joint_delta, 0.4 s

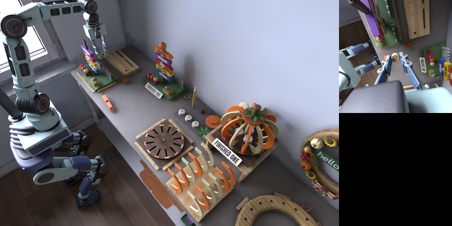R joints -40 13 -30 93 7 75 -81, 470 118 257, 1 0 -100, 100 0 1, 28. Torso joints 222. Base. Camera 95 -972 1053, 39 49 -78, 77 -63 -1

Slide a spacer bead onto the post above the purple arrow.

R438504545404493589618488 B500500500
